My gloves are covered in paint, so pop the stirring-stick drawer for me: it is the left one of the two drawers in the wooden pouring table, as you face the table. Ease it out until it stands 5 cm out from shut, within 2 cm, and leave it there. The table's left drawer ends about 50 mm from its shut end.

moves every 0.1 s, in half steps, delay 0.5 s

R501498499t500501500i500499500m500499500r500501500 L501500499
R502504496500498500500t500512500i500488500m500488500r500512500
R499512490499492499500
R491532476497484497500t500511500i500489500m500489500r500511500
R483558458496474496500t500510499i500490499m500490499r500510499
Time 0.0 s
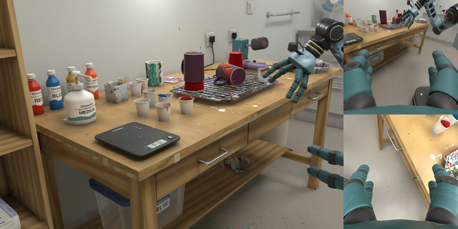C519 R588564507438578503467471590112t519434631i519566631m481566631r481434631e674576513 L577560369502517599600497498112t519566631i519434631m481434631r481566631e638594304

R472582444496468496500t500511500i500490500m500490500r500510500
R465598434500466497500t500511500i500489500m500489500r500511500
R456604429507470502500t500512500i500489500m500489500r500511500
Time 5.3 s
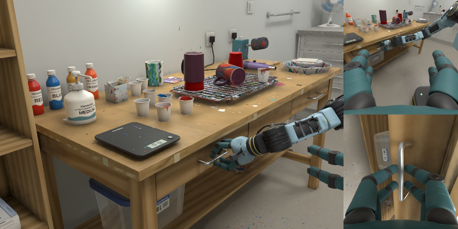C519 R536619491432551553461414534008t519489631i519513631m481513631r481487631e639587503 L577560369502517599600497498112t519566631i519434631m481434631r481566631e638594304

R522498482t500518492i500475487m500475487r500523487
R531498474t500516491i500474485m500474485r500523486
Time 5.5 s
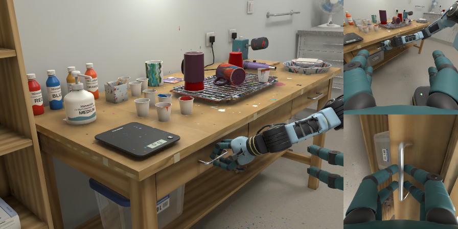C519 R536619492432551553461414534007t519489632i519512631m481511631r481489631e639587503 L577560369502517599600497498112t519566631i519434631m481434631r481566631e638594304

R535496470t500515492
R535496470i500475486m500476486r500521487
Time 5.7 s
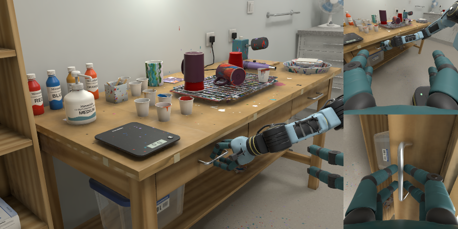C519 R537619491432551553461414534008t519488631i519513631m481512632r481490632e639587503 L576560369502517599600497498112t519566631i519434631m481434631r481566631e638594304

R534496471
R528496477m500477487
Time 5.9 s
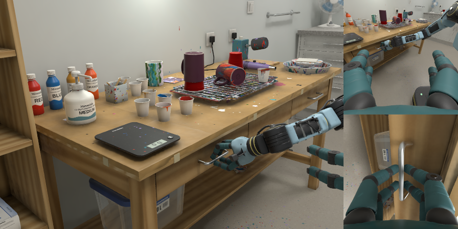C519 R537619491432551553462414534004t519491631i519512631m481511631r481492631e639587503 L576560370502517599600496498112t519566631i519434631m481434631r481566631e638594304

R522496482
R515494486i500480489m500482490r500519489
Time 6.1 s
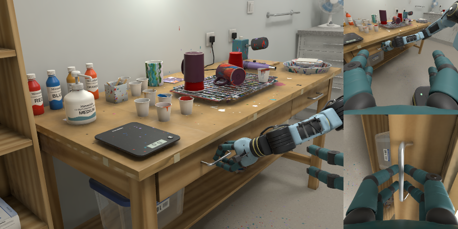C519 R539620489432551552461414534002t519492630i519511631m481509631r481493630e640588503 L576560370502517599600496498112t519566631i519434631m481434631r481566631e638594304

Rt500513494m500483490r500520489
hold
